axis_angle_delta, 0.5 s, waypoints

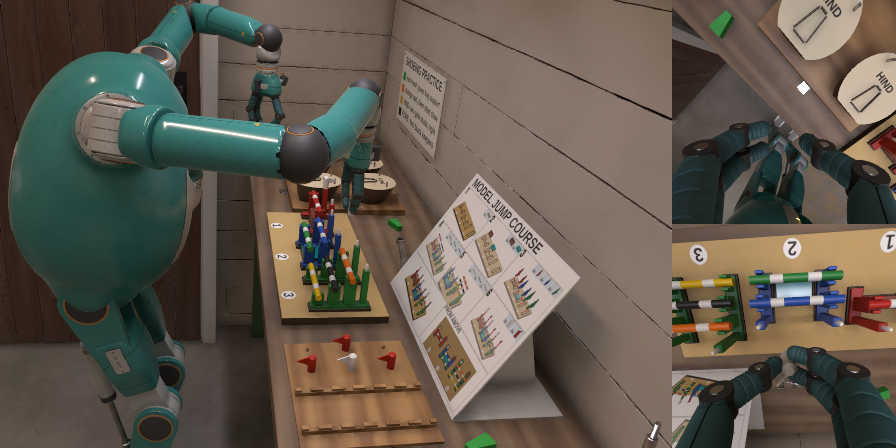R 479 -118 159, 0 -1 -100, 0 100 -1, 3, tips 0 -9 145, 12 11 146, -12 11 147. L 316 332 189, 1 0 -100, 70 -72 1, 28, tips 0 23 145, 12 -22 146, -12 -22 147. Base. Camera 203 -1318 685, 18 89 -42, 98 -16 9

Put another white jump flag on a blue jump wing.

right position: -3.2 6.6 -0.7; rotation: 0.02 0.00 1.00 25.1; gripper: 0.0; thumb: 0.0 0.5 -0.2; index: 0.0 -0.3 -0.1; middle: 0.0 -0.6 -0.2
left position: 0.0 0.0 0.0; gripper: 2.8; thumb: 0.0 0.1 0.0; index: 0.0 0.0 0.0; middle: 0.0 0.0 0.0
base: 0.0 0.0 0.0
